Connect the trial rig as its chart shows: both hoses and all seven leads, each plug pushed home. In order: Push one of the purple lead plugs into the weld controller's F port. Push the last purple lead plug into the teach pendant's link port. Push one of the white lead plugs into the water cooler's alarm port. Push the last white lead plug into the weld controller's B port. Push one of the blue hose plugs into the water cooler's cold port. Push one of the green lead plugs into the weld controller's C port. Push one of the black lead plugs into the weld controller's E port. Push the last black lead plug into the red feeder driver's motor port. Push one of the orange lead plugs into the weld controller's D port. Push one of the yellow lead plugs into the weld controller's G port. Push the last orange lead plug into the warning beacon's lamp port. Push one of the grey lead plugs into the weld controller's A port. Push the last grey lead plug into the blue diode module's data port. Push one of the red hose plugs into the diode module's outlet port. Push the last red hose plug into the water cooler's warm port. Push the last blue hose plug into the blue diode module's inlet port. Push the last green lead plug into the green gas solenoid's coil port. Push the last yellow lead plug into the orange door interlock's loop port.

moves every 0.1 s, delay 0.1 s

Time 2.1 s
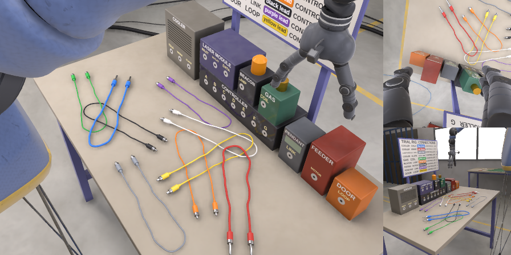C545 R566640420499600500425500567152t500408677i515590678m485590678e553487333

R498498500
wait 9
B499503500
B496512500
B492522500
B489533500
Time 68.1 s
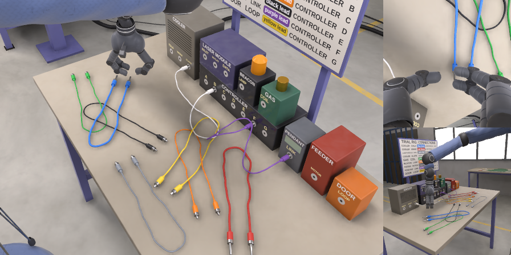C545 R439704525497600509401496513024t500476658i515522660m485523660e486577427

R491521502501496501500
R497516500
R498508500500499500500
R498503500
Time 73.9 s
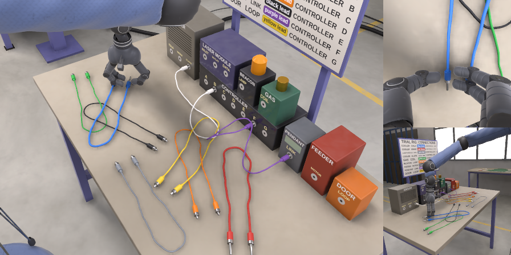C545 R436714526496599510401495510024t500476658i515522660m485522660e484583428

R499494500
hold
hold
hold
R498501500
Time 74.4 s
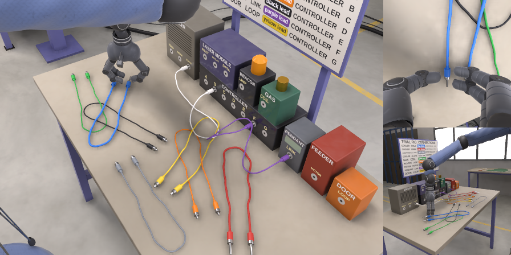C545 R437712526496599510401495510024t500476658i515522660m485522660e484582428

R498503500499499500500
R498504500
R499503500500498500500
R499504500500498500500
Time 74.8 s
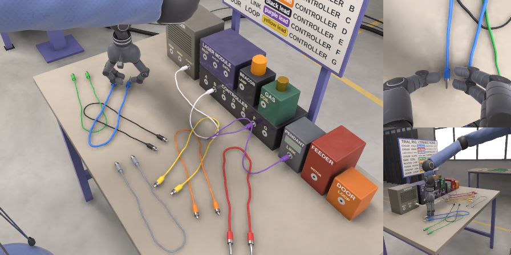C545 R436714526495599509400495508024t500476658i515522660m485522660e484583429

R499504500500498500500
R498504499
R498503499
R499504500
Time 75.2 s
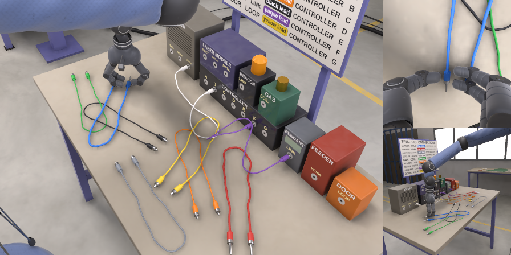C545 R436716526495599509400494506024t500476658i515522660m485522660e483584429

R499504500
R498504500
R498504500
hold
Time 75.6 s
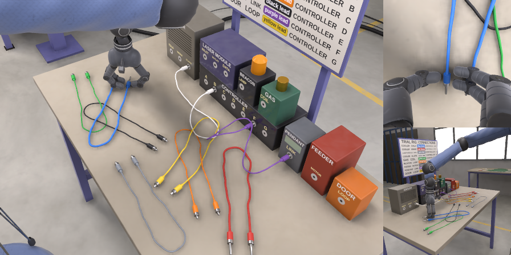C545 R436719526495599509400494506024t500476658i515522660m485522660e483586429

R499500499
hold
hold
hold
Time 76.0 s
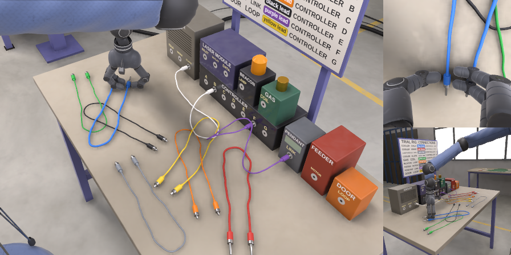C545 R436719526495599509400494506024t500476658i515522660m485522660e483586429

hold
Rt500503500i500499500m500499500
Rt500506500i500495500m500495500
hold
Rt500504500i500495500m500495500
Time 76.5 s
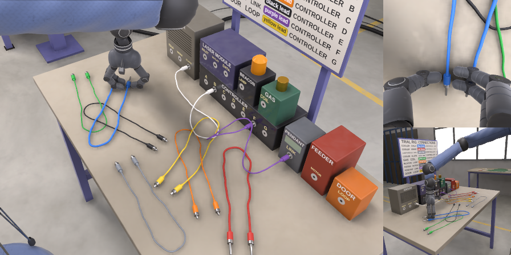C545 R436719526495599509400494506017t500480658i515519660m485520660e483586429

Rt500503500i500495500m500495500
Ri500495500m500495500
Rt500503500i500495500m500495500
Rt500498500i500495500m500501500
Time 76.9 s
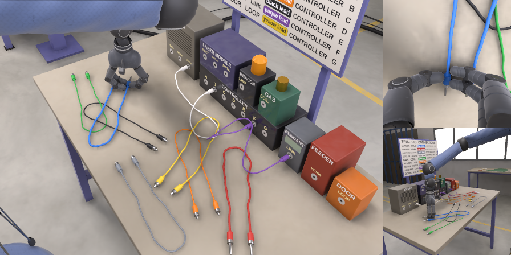C545 R436719526495599509400494506009t500483658i515514660m485515660e483586429

Ri500495500
Ri500495500
Ri500495500
Ri500495500
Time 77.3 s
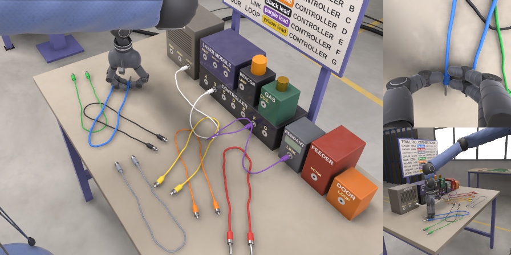C545 R436719526495599509400494506009t500481659i515509660m485516660e483586429

Ri500494500
Rt500505498i500497498m500497499
hold
hold
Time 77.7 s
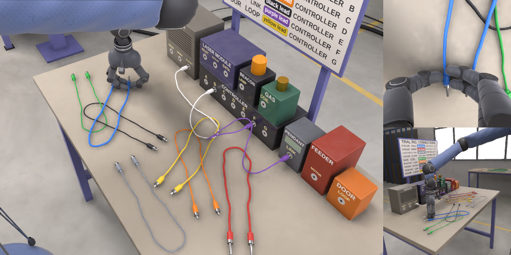C545 R436719526495599509400494506007t500481659i515506661m485516660e483586429

Rm500497499
R499497500t500504499
R499492500
R499485501e501490503
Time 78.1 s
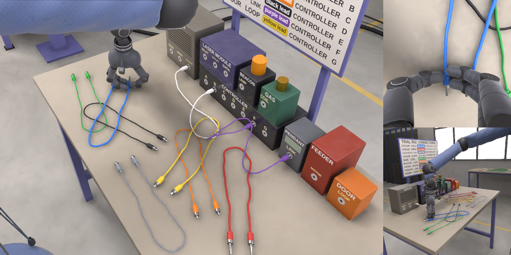C545 R436718526495599509400494506006t500482658i515508661m485515660e483585429

R499477501500503500500
R501470505499508499500t500505498i500495497m500496498
R506466510499514499500
R509467523500522499500t500506498i500494497m500495498
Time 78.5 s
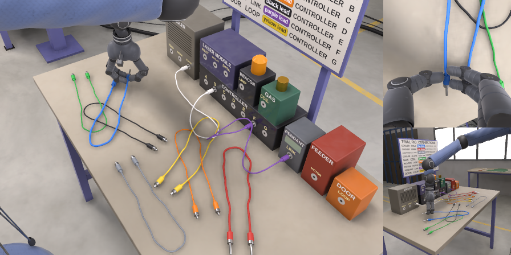C545 R437708527496600509401495515006t500483658i515508661m485515660e484579430

R512475538499528498500t500506497
R515487546498532498500t500507497e477499538
R520502546499532498500i500493496m500494497
R524511540499529498500t500508496i500492496m500493497
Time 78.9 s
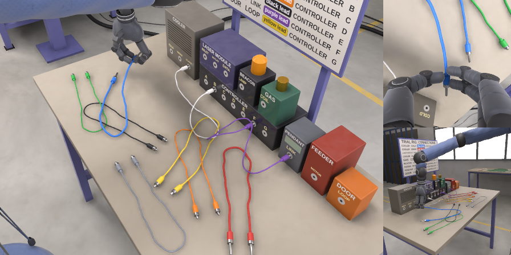C545 R444700544502600508417497556006t500483659i515508661m485515660e476579443

R524515529499523498500
R523514520500516498500
R519513513500510498500t500509495i500491495m500492496
R513510509501506498500
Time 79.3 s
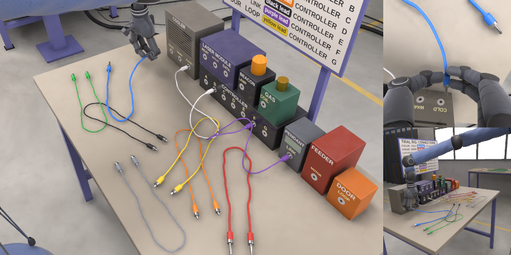C545 R454706555505600504437500578005t500483659i515508661m485515661e469583451

R507505506t500511494i500490494m500492495
R504502503
hold
Rt500512493i500489493m500490495
